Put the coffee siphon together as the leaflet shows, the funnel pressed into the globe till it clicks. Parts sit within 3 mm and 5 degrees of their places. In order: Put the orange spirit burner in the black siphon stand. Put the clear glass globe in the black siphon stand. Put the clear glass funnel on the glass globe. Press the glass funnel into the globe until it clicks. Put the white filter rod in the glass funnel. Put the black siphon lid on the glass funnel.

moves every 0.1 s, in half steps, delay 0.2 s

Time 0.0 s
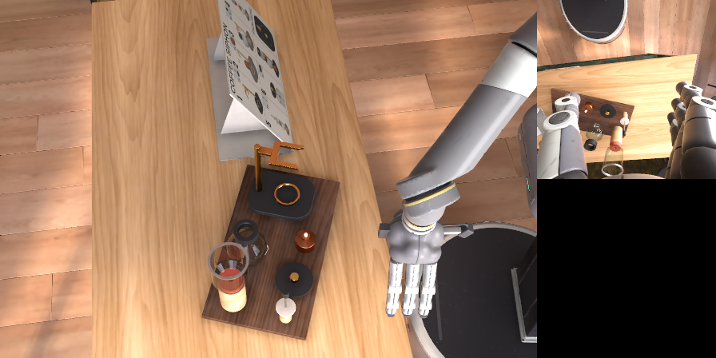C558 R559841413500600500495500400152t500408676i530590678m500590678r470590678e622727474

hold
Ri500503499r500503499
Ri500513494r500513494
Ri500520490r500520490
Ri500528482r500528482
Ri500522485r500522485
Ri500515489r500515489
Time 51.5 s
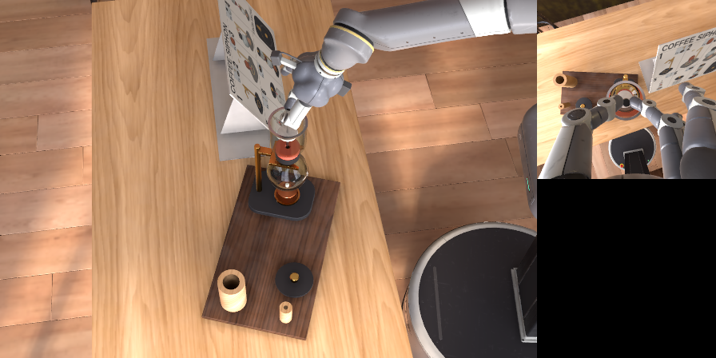C558 R505820492460591512525498597009t500483675i530594677m500515678r470595676e625727470

R500530500
R500530500
R502526500
R502522500
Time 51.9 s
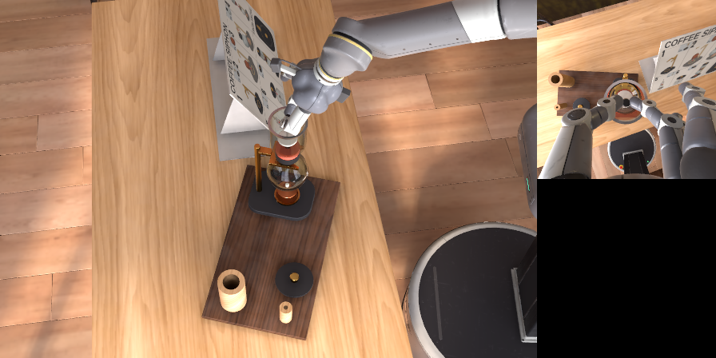C558 R505826492461591513525498597009t500483675i530594677m500515678r470595676e624727469

hold
R500504500
hold
hold
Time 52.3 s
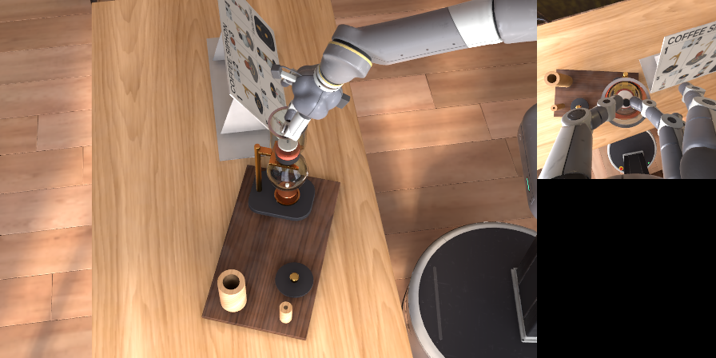C558 R505830493460591513525498597009t500483675i530594677m500515678r470595676e622728468

Rt500506498m500490496
Rt500502500m500497499
Rt500499500m500501500
Rt500498500m500502500
Rt500498500m500502500
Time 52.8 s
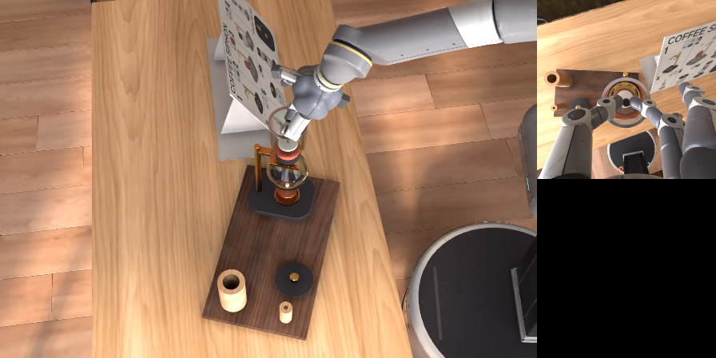C558 R505830492460591513525498597010t500482676i530594677m500515678r470595676e622728468

hold
hold
R500500500m500502500
hold
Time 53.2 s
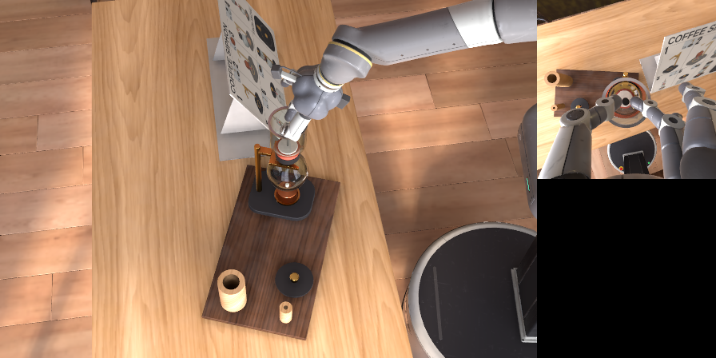C558 R505830492460591513525498597013t500480676i530594677m500516678r470595676e622728468

hold
R506476499m500502500
R514450496t500497499i500502499m500506500r500502499
R521432489500502500500t500490500i500516492m500511500r500516492
R527430480499504496500i500520488r500522487
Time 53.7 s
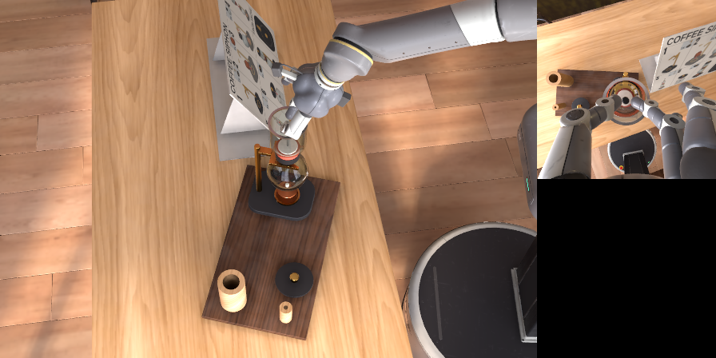C558 R506826492460591513525498597015t500480676i530594677m500518678r470595676e623728468

R538456456498506490500i500521487r500521486
R547488434496508486500t500496500i500514490r500515489
R547522422496502488500i500511491r500510492
R543544423497492490500i500506494r500506495
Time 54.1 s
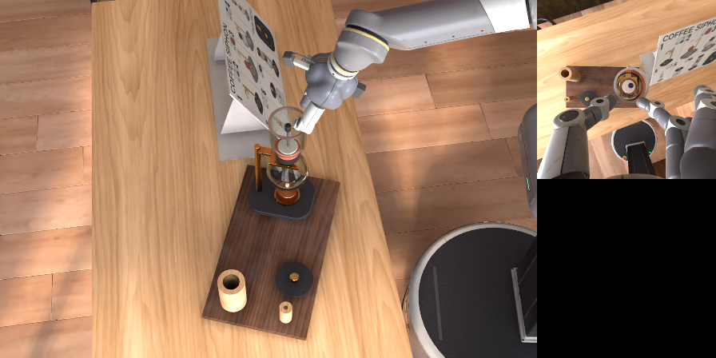C558 R513815485464593513529498596034t500471676i530616664m500528678r470616664e632724471

R541558427497484492500i500505496
R540562429497482496500
R536566432498480500500r500501499
R529572437498478502500e501504482
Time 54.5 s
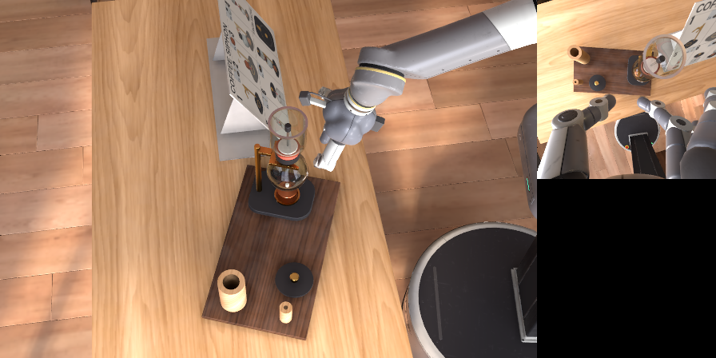C558 R522823470469595509523498597036t500470676i530623658m500529678r470624658e636723469

R518582445499476508500e492506475
R509588450500476512500
R502592459498476516500
R495592466497476521500
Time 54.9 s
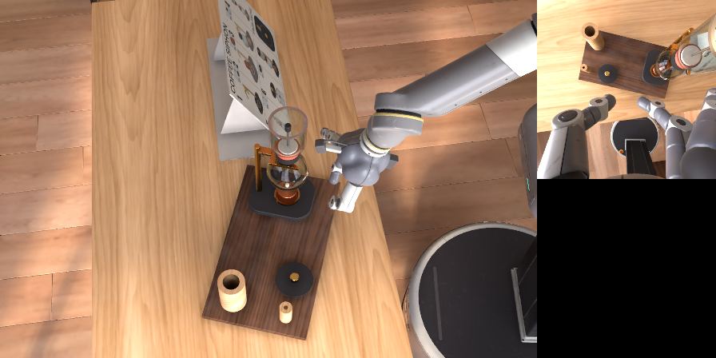C558 R528839456466594503507499600036t500470676i530625657m500529678r470624657e636724465

R492578477497480519500
R492560485496484517500
R490552487496486515500
R488552490496486515500
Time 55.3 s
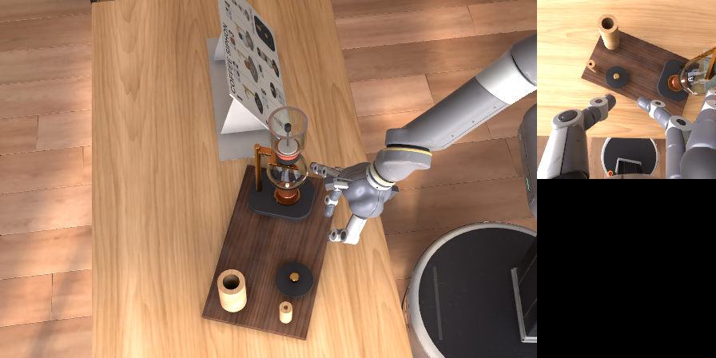C558 R527860447453588495488499599036t500470676i530625657m500529678r470625657e628727461

R487554492496486515500
R485552492496488515500e439526526
R486552490494488515500e438532516
R484560488495486517500e426544517
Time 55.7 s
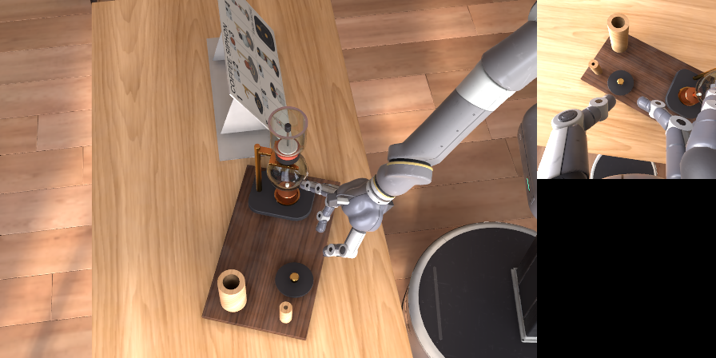C558 R524872445445583488478499598036t500470676i530625657m500529678r470625657e616731466

R478568491493484519500e416556521
R481558495493486517500
R489538496494490513500
R493520497
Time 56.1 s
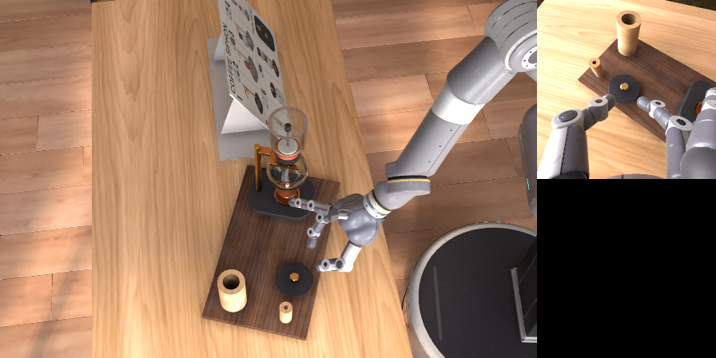C558 R520886442437575479468499595036t500470676i530625657m500529678r470625657e600741469

R494512501497498505500
R496506501
hold
hold
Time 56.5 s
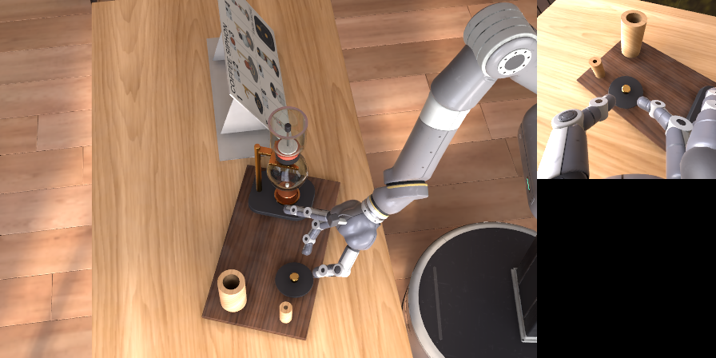C558 R519890441434571475464500593036t500470676i530625657m500529678r470625657e593747470

R485516496
R470532490
R464540487
R465538485t500502500m500497500
